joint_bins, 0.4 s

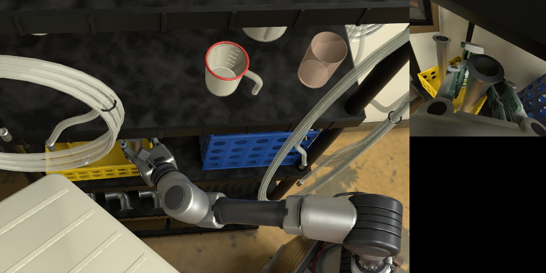R joints -27 14 111 -95 41 116, 931 83 293, 88 -29 -39, -30 -95 2, 48. Camera 592 395 1458, 16 -34 -93, -78 -62 9

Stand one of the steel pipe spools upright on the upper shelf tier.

102 114 127 163 149 106 88
